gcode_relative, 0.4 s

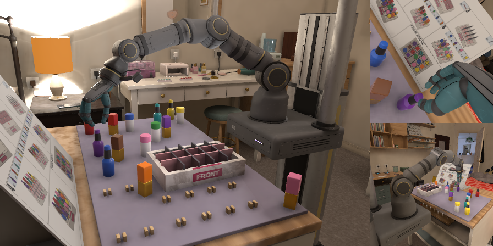R 676 25 114, 0 0 -100, 96 29 0, 21, tips 13 22 104, 18 57 106, 3 56 105. Base. Camera 767 843 377, -38 -87 -32, -92 39 2

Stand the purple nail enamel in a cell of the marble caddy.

G91 G1 X1.1 Y0.1 Z-14.8 A0.0 B0.0 C0.0 S26.9
M100 (thumb) -0.1 -3.3 0.2
M100 (index) 0.0 2.1 -1.0
M100 (middle) 0.0 3.3 0.5
